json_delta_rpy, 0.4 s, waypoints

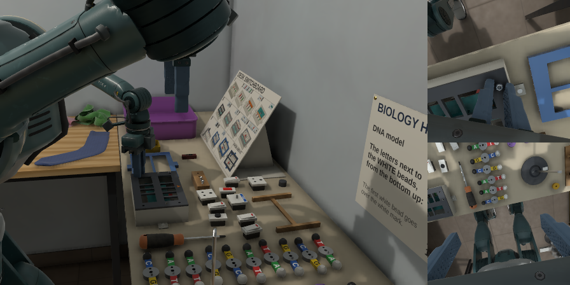R 349 -50 389, 0 0 -100, 0 -100 0, 110. L 310 361 64, 0 -1 -100, 50 86 -1, 15. Base. Camera 244 -726 562, 24 91 -35, 97 -24 4

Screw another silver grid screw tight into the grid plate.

{"left": {"position": {"x": -0.9, "y": 1.5, "z": 0.2}, "rotation": {"roll": -0.1, "pitch": -0.2, "yaw": 25.2}}, "base": {"forward": 0.3, "left": 0.1, "turn_left": 0.0}}
